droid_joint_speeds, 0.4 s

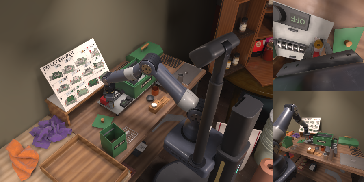R joints -17 59 62 0 60 156, 605 170 59, 0 0 -100, -65 76 0, 35. Torso joints 507. Base. Camera -396 919 1278, 53 -52 -66, -71 -71 -1

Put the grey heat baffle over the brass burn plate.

[0.01, -0.09, 0.03, 0.01, 0.05, -0.03, 0.68, 0.000, 0.000, 0.000, 0.000]
